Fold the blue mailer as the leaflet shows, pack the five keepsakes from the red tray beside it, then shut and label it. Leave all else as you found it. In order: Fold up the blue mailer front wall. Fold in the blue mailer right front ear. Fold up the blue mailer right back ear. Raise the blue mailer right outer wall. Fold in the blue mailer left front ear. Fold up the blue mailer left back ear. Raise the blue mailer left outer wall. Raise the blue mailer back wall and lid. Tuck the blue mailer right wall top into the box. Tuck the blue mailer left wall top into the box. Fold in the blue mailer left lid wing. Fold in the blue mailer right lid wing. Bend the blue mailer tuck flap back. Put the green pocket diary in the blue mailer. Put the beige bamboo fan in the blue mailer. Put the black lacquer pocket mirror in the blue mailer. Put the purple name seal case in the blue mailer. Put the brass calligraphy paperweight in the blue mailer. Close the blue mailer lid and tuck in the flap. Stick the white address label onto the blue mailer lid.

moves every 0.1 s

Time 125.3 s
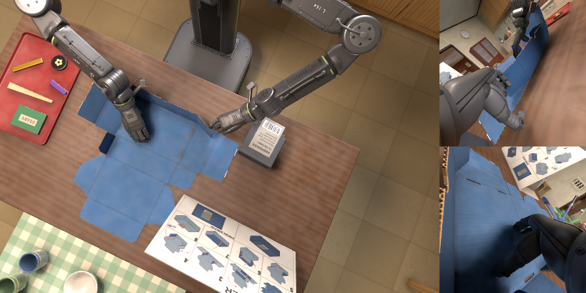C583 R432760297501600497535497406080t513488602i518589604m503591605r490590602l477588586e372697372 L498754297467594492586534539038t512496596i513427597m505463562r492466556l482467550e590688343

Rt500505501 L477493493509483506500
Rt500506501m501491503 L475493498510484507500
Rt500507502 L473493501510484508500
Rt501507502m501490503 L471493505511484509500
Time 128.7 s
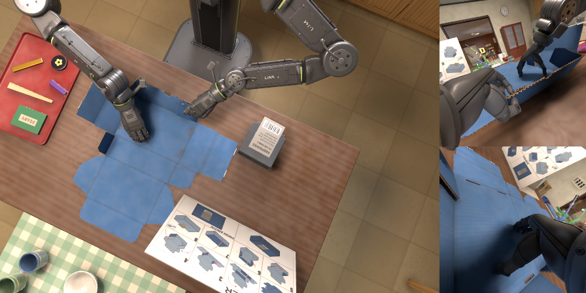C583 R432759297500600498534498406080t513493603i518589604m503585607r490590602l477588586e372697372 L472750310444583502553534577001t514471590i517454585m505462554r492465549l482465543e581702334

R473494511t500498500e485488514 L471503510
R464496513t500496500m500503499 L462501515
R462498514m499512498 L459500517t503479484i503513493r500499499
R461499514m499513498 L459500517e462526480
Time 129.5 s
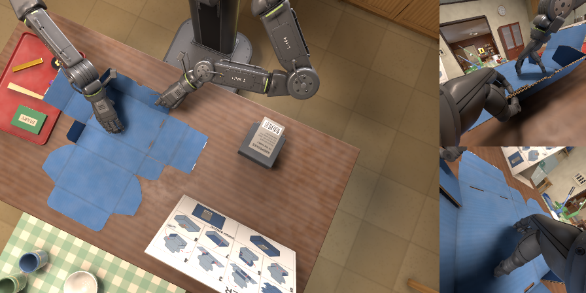C583 R409758305500600500535500406080t513490603i518589604m503589605r490590602l477588586e360692387 L447751319444583502554534577000t515470590i516454587m505462553r492463547l482465543e559719323

R487509505 L487500506
R496511503
R499510502
R500512503 L500500501
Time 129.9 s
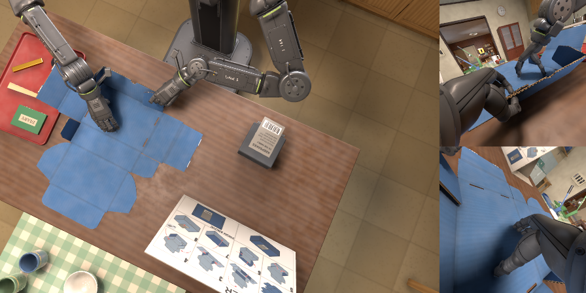C583 R405760307500600499535499406080t513490603i518589604m504590604r490590602l477588586e359692389 L444751320444583502554534577000t515470590i516454587m505462553r492463547l482465543e555720322

R500514503 L500500501500501500500t501484490i502510494
R500513503 L501498501499502501500t500495498i500503499
Rm500498502 L503497501498504502500t500501500i500500499
L504495501497504502500t500502500i500499500
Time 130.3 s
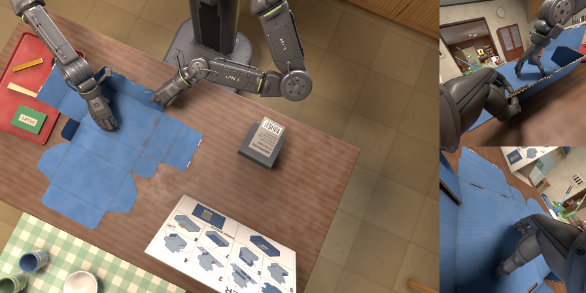C583 R405760307500600498535498406080t512489603i518589604m504591604r490590602l477588586e359693389 L444751321443582502555535576001t514471591i516453588m505462553r492464547l482465543e556720323

Rm500498503 L505492501496506503500t500502499i500499499
L506485504495511504500t501502499i500498500
Rm499497503 L508479504494516504500t500508501i499493501m500501502r500500501l500500501
L508477495493518500500t499513500i497485503m500501505r500502503
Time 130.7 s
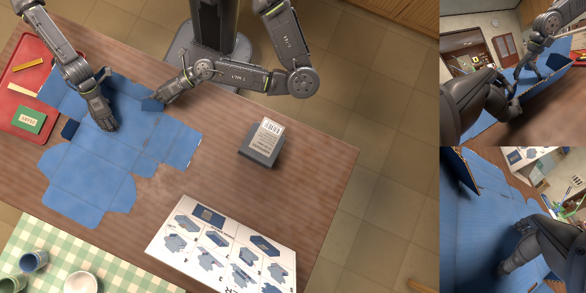C583 R405760307500600497535497406080t512490603i518589604m503591604r490590602l477588586e359693389 L446746322441580504561542567007t515475590i516450588m505462553r492464547l482465543e561716323

L507479482492517495500t498515501i497482503r500502506l500502504
Rm500496503 L505484466492514488500t498510500i498488502m500500505r500501503l500501503
Rt501500499 L503488456492511483500t499504500m500500505l501502503
Rt502500499 L502490451492510481500r500500502l501501502e484441477
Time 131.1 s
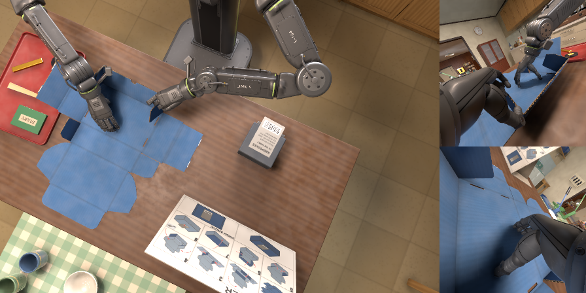C583 R405760307500600497535497406080t512490603i518589604m503591605r490590602l477588586e359693389 L449741313451587506576540551028t513489591i513433591m505463560r492465552l482467547e562701318

Rm500496503 L502491449491509480500r500500502l501501502
Rt502502501 L502492448491508480500
Rt502503501m500495503 L502493447491508479500r500500502l500500501
Rt502505502 L500497443492508480500l500500501
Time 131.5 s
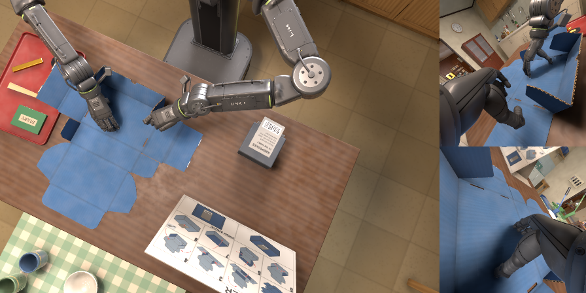C583 R405760307501600497535497406080t513489602i518589604m504591605r490590602l477588586e359693390 L450739296472596501589525539028t513489591i513433591m505463562r492465554l482468549e555682311

Rt502506502 L497501439493509483500
Rt502507502 L492508436495509488500r500501501
R500514502m499494502 L489514435498508493500l500499501
L488521436499508496500
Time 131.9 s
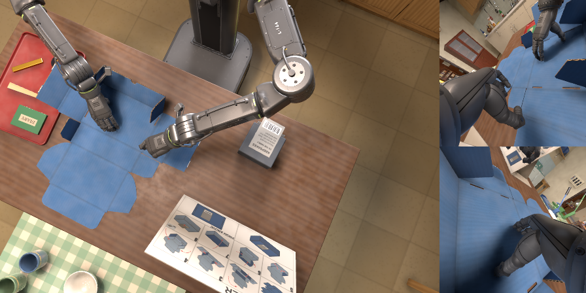C583 R405760307501600497535497406080t513490603i518589604m504591605r490590602l477588586e359693390 L449740275488599497595512528028t513489591i513433591m505463562r492466555l482468550e542677307

Rt502505501 L489528442500507498500
Rm499493502 L494540456500506499500
Rt502504501 L499549472
L503549486
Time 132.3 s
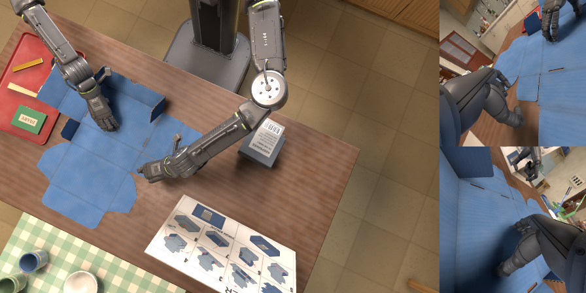C583 R405760307501600497535497406080t513490603i518589604m504591605r490590602l477588586e359693390 L446752258490599498597510521028t513489591i513433591m505463562r492466556l482467550e530691305

Rm499492502 L503542494e490525503
Rm499492503 L502530499
Rt502504501 L500518500
L500510501
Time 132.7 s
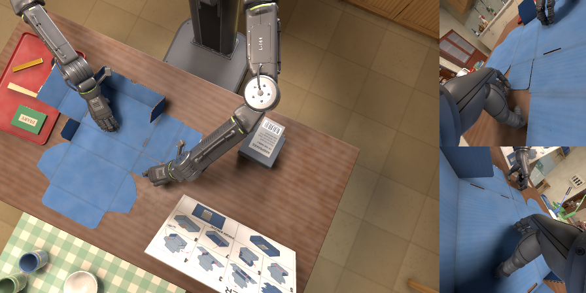C583 R405760307500600497535497406080t513489603i518589604m503591605r490590602l477588586e359693390 L447763257490599498597510521028t513489591i513433591m505463562r492466556l482467550e527698306

hold
Rm500491503
Lt500501500
hold
Rm500490503
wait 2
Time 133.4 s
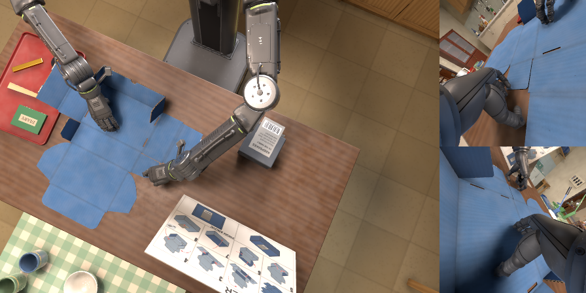C583 R405760307500600497535497406080t513490603i518589604m503591605r490590602l477588586e359693389 L447763257490599497597510521028t513489590i513433591m505463562r492466556l482467550e527698306

Rm500489503 Lt501501500
hold
hold
Rm500488503
Lt501502500
hold
Rt503504501
hold
Rm500487503
hold
hold
hold
Rm499486503
hold
Lt501502501
hold
hold
Rm500485503
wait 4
Rm500484503
hold
hold
R500509502 Lt500502500
R500504503
R500499502
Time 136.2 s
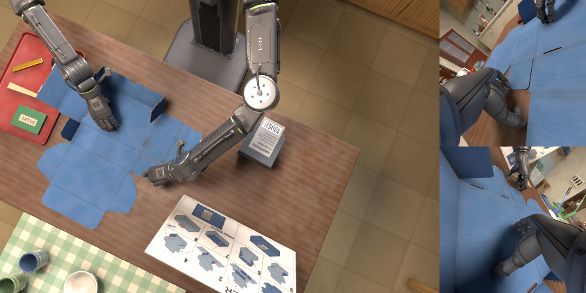C583 R405760307501600498535497406080t514492603i518589604m503591606r490590602l477588586e359693390 L447763256490599497597510521029t513490591i513433591m505463562r492466556l482467550e527698306

R499492502m500483502 Lt501501500
R496475502t499500500 Lt500501500
R493460502502502500500t498497500m500495500
R492465501m500510499
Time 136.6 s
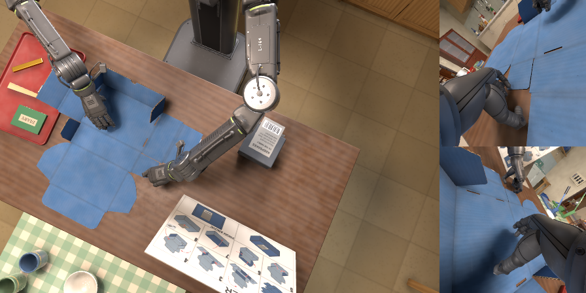C583 R403751307500600500534500406079t514491604i518589604m503575607r490590602l477588586e358689391 L447763256490600497597510521029t514490591i513433591m505463562r492466556l482467550e528698306

R492485501501502500500m500514498
R494513501t499499500m500512498 Lt499500500
R497532500e503511495
R499535500
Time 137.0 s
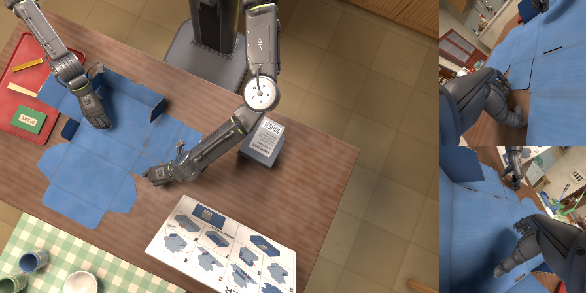C583 R401755308500600501533500405080t513489603i518589604m503589605r490590602l477588586e357689392 L447763256490600497597510521029t513489590i513433591m505463562r492466556l482467550e528698306

R500528501
R500517501
R500512502
R500511503 Lt499500500
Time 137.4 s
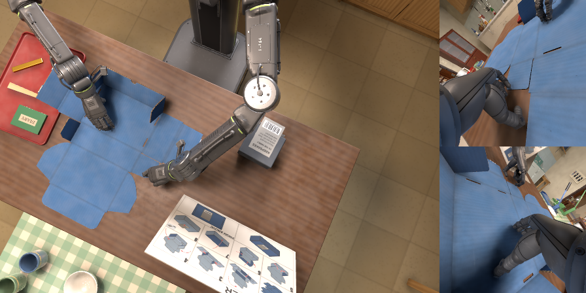C583 R401760308500600499533499405080t513489603i518589604m503590604r490590602l477588586e358692391 L447763257490599497597510521028t513489590i513433591m505463562r492466556l482467550e528698306

R500513503
R500513502
Rm500499502
Lt500501500
hold
